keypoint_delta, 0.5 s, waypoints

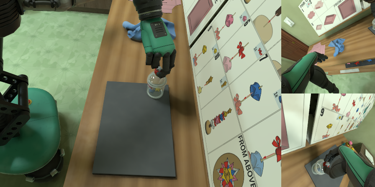R 81 423 451, 0 100 0, 41 0 -91, 14, tips 15 32 124, 24 59 126, 6 62 125, -11 43 56, -22 42 51. L -208 331 766, 0 100 0, -94 0 -34, 96, tips 15 12 123, 21 -106 124, 4 -106 125, -13 -107 122, -28 -104 102. Camera 538, 5 76 64, 100 -6 0

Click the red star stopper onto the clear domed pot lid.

R500506500507501488496501513t502517495i498492497m500492497r500500500l501500500 L500500500
